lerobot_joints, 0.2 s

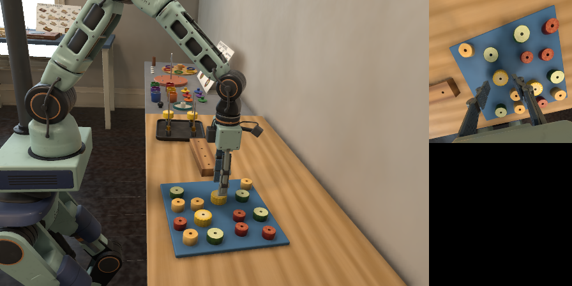R joints 3 27 -16 106 10 48 -25, 485 -134 77, 0 0 -100, 0 -100 0, 60. Torso joints 344. Base. Camera 278 -940 578, 20 89 -42, 98 -17 9
{"j1.pos": 3.4, "j2.pos": 27.3, "j3.pos": -16.4, "j4.pos": 105.5, "j5.pos": 10.1, "j6.pos": 48.5, "j7.pos": -24.8, "grip.pos": 43, "t1.pos": 343.8, "forward.pos": 0.0, "left.pos": 0.0, "turn_left.pos": 0.0}

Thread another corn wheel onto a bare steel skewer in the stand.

{"j1.pos": 3.6, "j2.pos": 28.8, "j3.pos": -16.0, "j4.pos": 106.2, "j5.pos": 10.6, "j6.pos": 46.3, "j7.pos": -24.8, "grip.pos": 43, "t1.pos": 343.8, "forward.pos": 0.0, "left.pos": -0.1, "turn_left.pos": 0.0}
